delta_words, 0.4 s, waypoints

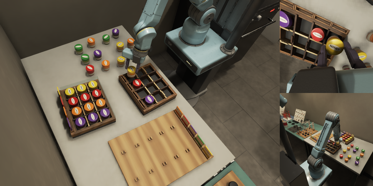R 49 753 621, -12 95 -29, -93 0 38, 41. Base. Camera 861, 8 84 54, 100 -9 0

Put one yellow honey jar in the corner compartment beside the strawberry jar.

R down 37 tipaway 0 close 10 B500500500
